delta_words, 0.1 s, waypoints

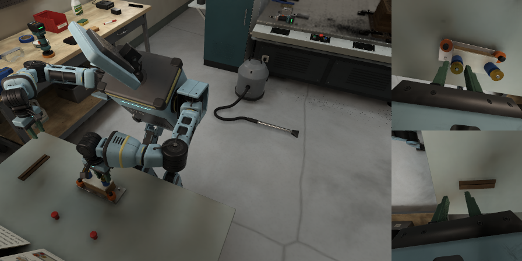R -721 821 797, 0 100 1, -23 1 -97, 37. L -375 874 591, 0 100 0, -91 0 41, 37. Base. Camera 994, 1 71 71, 100 -1 0

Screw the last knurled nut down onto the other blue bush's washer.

R near 1 tipaway 0 L left 1 ccw 38 B500500500
